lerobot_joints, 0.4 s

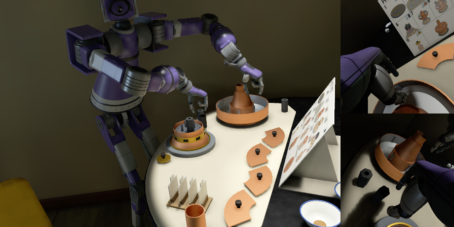R joints 95 3 -110 110 36 -54 60, 303 184 113, 0 -1 -100, 42 91 -1, 27, tips 15 18 124, 15 76 125, 6 43 74, -10 40 66. L joints 103 77 -104 112 42 -56 76, 483 379 167, 0 1 -100, -93 -37 0, 26, tips 15 -18 124, 15 -76 126, 6 -43 74, -10 -40 66. Torso joints 472. Base. Camera 1247 -812 712, -70 60 -40, 69 71 -14
{"right_j1.pos": 95.3, "right_j2.pos": 3.4, "right_j3.pos": -109.7, "right_j4.pos": 109.5, "right_j5.pos": 35.6, "right_j6.pos": -54.4, "right_j7.pos": 60.3, "right_grip.pos": 28, "right_thumb_x.pos": 15.2, "right_thumb_y.pos": 17.9, "right_thumb_z.pos": 124.4, "right_index_x.pos": 15.5, "right_index_y.pos": 75.7, "right_index_z.pos": 125.2, "right_middle_x.pos": 6.1, "right_middle_y.pos": 43.4, "right_middle_z.pos": 74.2, "right_ring_x.pos": -10.0, "right_ring_y.pos": 40.3, "right_ring_z.pos": 66.2, "left_j1.pos": 103.4, "left_j2.pos": 77.1, "left_j3.pos": -103.8, "left_j4.pos": 111.7, "left_j5.pos": 41.9, "left_j6.pos": -56.4, "left_j7.pos": 75.9, "left_grip.pos": 27, "left_thumb_x.pos": 14.9, "left_thumb_y.pos": -18.1, "left_thumb_z.pos": 124.2, "left_index_x.pos": 15.1, "left_index_y.pos": -75.5, "left_index_z.pos": 125.7, "left_middle_x.pos": 6.4, "left_middle_y.pos": -43.4, "left_middle_z.pos": 74.3, "left_ring_x.pos": -9.8, "left_ring_y.pos": -40.4, "left_ring_z.pos": 65.9, "t1.pos": 471.9, "forward.pos": 0.0, "left.pos": 0.0, "turn_left.pos": 0.0}

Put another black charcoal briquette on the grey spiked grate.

{"right_j1.pos": 92.7, "right_j2.pos": -1.6, "right_j3.pos": -110.5, "right_j4.pos": 103.8, "right_j5.pos": 34.8, "right_j6.pos": -52.7, "right_j7.pos": 59.5, "right_grip.pos": 28, "right_thumb_x.pos": 15.2, "right_thumb_y.pos": 17.9, "right_thumb_z.pos": 124.5, "right_index_x.pos": 15.3, "right_index_y.pos": 76.1, "right_index_z.pos": 125.2, "right_middle_x.pos": 6.0, "right_middle_y.pos": 43.4, "right_middle_z.pos": 74.3, "right_ring_x.pos": -10.0, "right_ring_y.pos": 40.3, "right_ring_z.pos": 66.4, "left_j1.pos": 100.6, "left_j2.pos": 75.4, "left_j3.pos": -103.2, "left_j4.pos": 93.4, "left_j5.pos": 47.3, "left_j6.pos": -48.2, "left_j7.pos": 71.1, "left_grip.pos": 27, "left_thumb_x.pos": 15.0, "left_thumb_y.pos": -18.7, "left_thumb_z.pos": 124.3, "left_index_x.pos": 15.3, "left_index_y.pos": -75.0, "left_index_z.pos": 125.7, "left_middle_x.pos": 6.4, "left_middle_y.pos": -43.5, "left_middle_z.pos": 73.7, "left_ring_x.pos": -9.8, "left_ring_y.pos": -40.4, "left_ring_z.pos": 65.9, "t1.pos": 472.2, "forward.pos": 0.0, "left.pos": 0.0, "turn_left.pos": 0.0}
